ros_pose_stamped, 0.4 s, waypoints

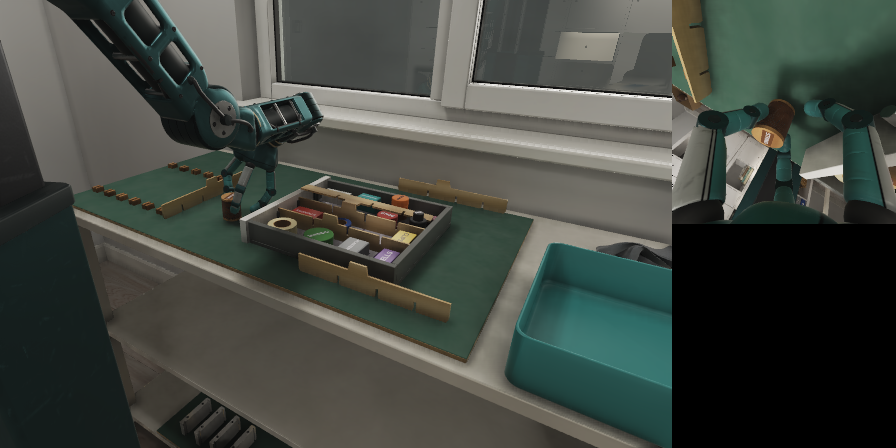R 474 -44 47, -25 35 -90, -45 -87 -21, 47, tips 0 -30 152, 31 18 153, -26 15 155. Base. Camera -342 -352 407, 89 10 -43, 12 -99 1
pose: {position: {x: 0.4741, y: -0.0442, z: 0.0475}, orientation: {x: -0.953, y: 0.212, z: 0.161, w: 0.147}}
gripper: {position: 0.0472}
thumb: {thumb_x: 0.0000, thumb_y: -0.0295, thumb_z: 0.1521}
index: {index_x: 0.0313, index_y: 0.0181, index_z: 0.1526}
middle: {middle_x: -0.0260, middle_y: 0.0150, middle_z: 0.1548}
base: {forward: 0.0000, left: 0.0000, turn_left: 0.000}

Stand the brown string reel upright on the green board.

pose: {position: {x: 0.4742, y: -0.0443, z: 0.0414}, orientation: {x: -0.953, y: 0.212, z: 0.160, w: 0.146}}
gripper: {position: 0.0325}
thumb: {thumb_x: 0.0000, thumb_y: -0.0242, thumb_z: 0.1505}
index: {index_x: 0.0313, index_y: 0.0185, index_z: 0.1527}
middle: {middle_x: -0.0192, middle_y: 0.0111, middle_z: 0.1529}
